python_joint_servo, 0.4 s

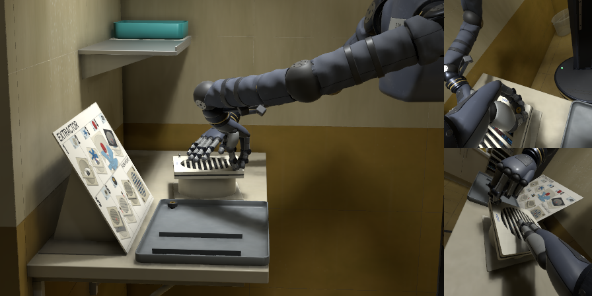R joints 20 51 -30 82 97 -52 -57, 521 -299 52, 5 20 -98, 61 77 19, 29, tips 56 104 74, 27 143 97, 4 154 102, -18 145 98, -40 123 85. L joints 67 -9 -84 41 106 -78 -91, 487 -133 99, 0 0 -100, 70 71 0, 13, tips 21 -32 124, 24 -60 126, 6 -62 124, -10 -43 56, -22 -42 51. Torso joints 779. Camera 710 1782 563, -9 -97 -21, -100 9 1
right.servo_j([0.345, 0.884, -0.523, 1.423, 1.685, -0.900, -0.994])
right.gripper.move(0.029)
right.move_thumb(0.056, 0.104, 0.074)
right.move_index(0.027, 0.143, 0.097)
right.move_middle(0.004, 0.154, 0.102)
right.move_ring(-0.018, 0.145, 0.098)
right.move_little(-0.040, 0.123, 0.085)
left.servo_j([1.175, -0.155, -1.466, 0.724, 1.844, -1.361, -1.589])
left.gripper.move(0.013)
left.move_thumb(0.021, -0.032, 0.124)
left.move_index(0.024, -0.060, 0.126)
left.move_middle(0.006, -0.062, 0.124)
left.move_ring(-0.010, -0.043, 0.056)
left.move_little(-0.022, -0.042, 0.051)
torso.move(0.779)

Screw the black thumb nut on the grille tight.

right.servo_j([0.372, 0.877, -0.557, 1.403, 1.645, -0.924, -0.954])
right.gripper.move(0.014)
right.move_middle(0.002, 0.138, 0.116)
right.move_ring(-0.018, 0.142, 0.101)
right.move_little(-0.040, 0.123, 0.086)
left.servo_j([1.188, -0.243, -1.462, 0.565, 1.849, -1.455, -1.751])
left.gripper.move(0.000)
left.move_thumb(0.011, -0.060, 0.112)
left.move_index(0.021, -0.043, 0.119)
left.move_middle(0.006, -0.051, 0.119)
left.move_ring(-0.010, -0.044, 0.056)
left.move_little(-0.021, -0.041, 0.052)
